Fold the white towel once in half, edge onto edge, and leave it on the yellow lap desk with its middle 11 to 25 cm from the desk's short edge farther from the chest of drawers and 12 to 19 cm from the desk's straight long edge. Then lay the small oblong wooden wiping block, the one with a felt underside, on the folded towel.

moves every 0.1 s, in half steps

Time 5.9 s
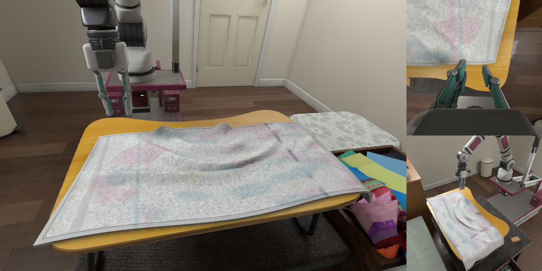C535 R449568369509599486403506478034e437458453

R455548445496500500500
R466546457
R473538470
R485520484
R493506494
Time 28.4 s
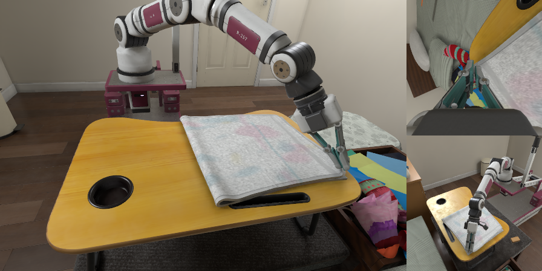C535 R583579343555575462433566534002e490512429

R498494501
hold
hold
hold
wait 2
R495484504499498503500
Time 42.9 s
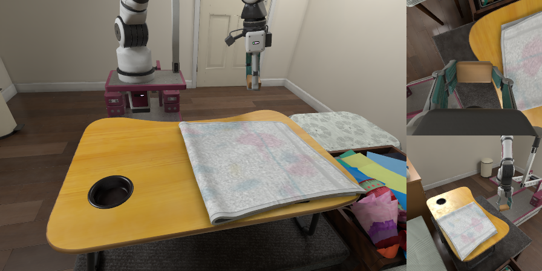C535 R544561416517598499491501400069e463464454

R491504394
R492506392
R492506392
R491506394
R491506394
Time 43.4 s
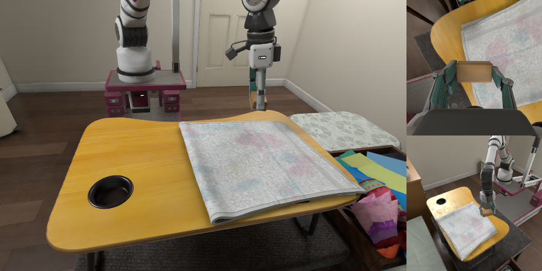C535 R542564386517598499491501400069e465476438

R492510398
R492518404
R492528415
R494538425
R495540439
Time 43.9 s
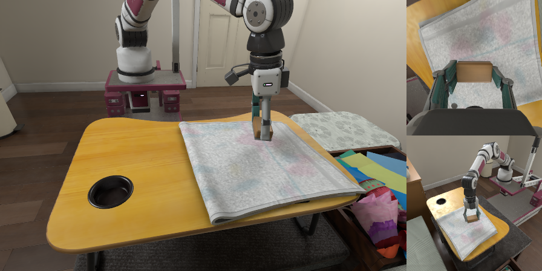C535 R540571361518598500491501400069e470494424

R496536457
R496524474
R498510490498500501500
R498498501
hold
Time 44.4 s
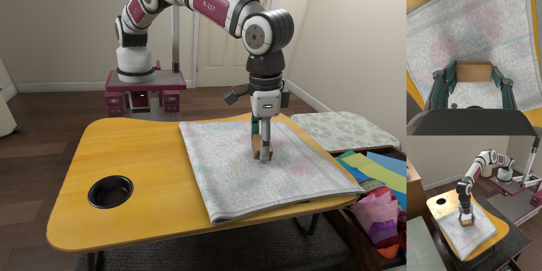C535 R540577354517599499491500400069e472502420

hold
hold
hold
R501496502
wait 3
R499498503
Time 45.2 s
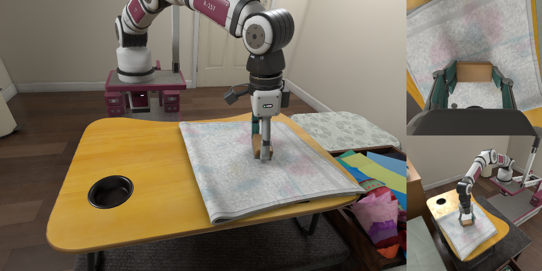C535 R540577355517599499491500400069e472502420

R499502503
R498504501
R498504501
R498504501
R499504503
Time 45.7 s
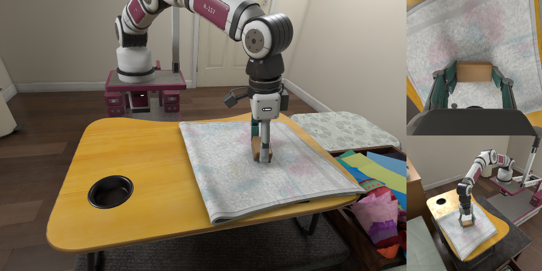C535 R540579355517598499491500400069e472503420

R499504503
R498502501
R498502501
R498502501
R498504501
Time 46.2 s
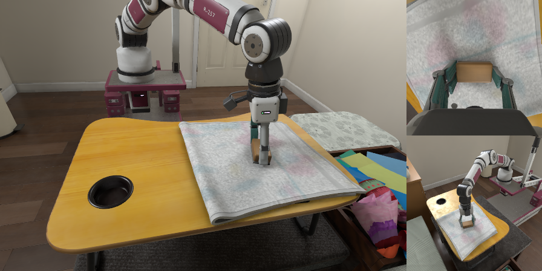C535 R540581355517598499491500400069e472503420

R498496501
R498494501
hold
hold
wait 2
R498496501500500500525
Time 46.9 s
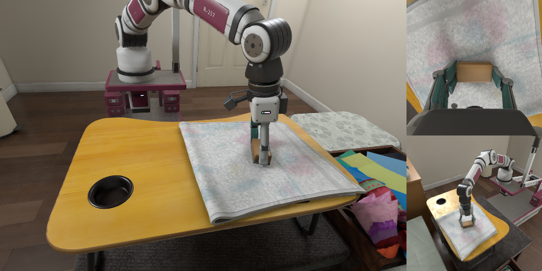C535 R540581355517598499491500400069e472503420

hold
hold
hold
hold
hold
R499492503
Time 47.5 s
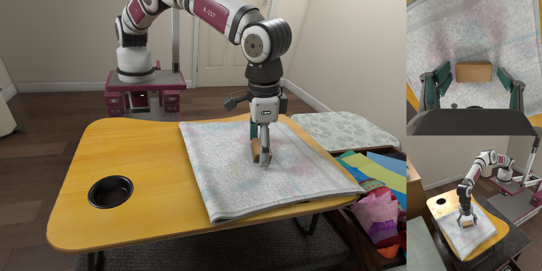C535 R540581355517599499491501400094e472503420

R497476503
R496456506
R490436513
R483428522
R471428535
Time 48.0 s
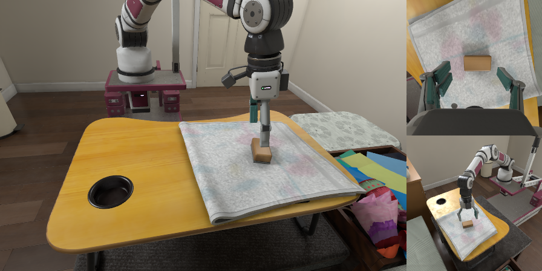C535 R537567358517598499491500400094e469496423

R461436550500500500500
R453444561
R447452566
R448458565
R453460560
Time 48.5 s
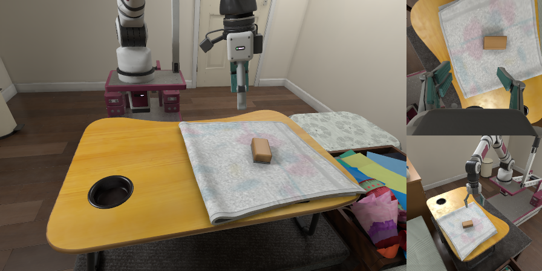C535 R525555375518598498491500400094e456473436

R463468547
R475478534
R486488518
hold
hold
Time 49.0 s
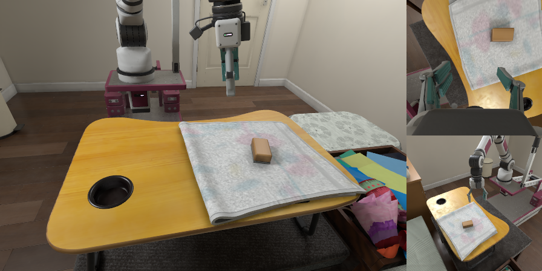C535 R520551380517598498491500400094e451466443

R500496500
hold
hold
hold
hold
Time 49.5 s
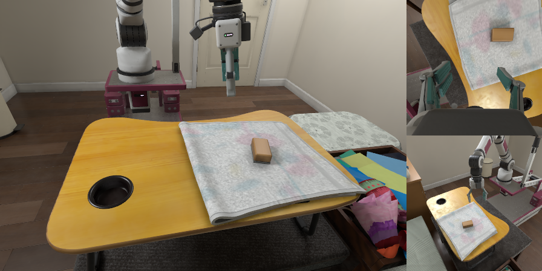C535 R520551380517598499491500400094e451467443

hold
hold
hold
hold
hold
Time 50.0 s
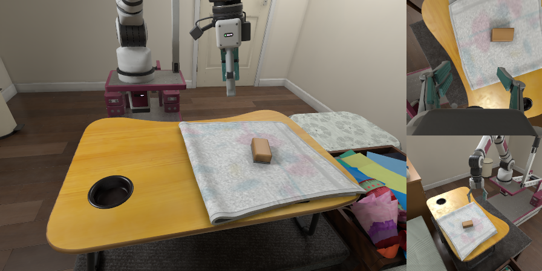C535 R520551380517598499491500400094e451467443

done
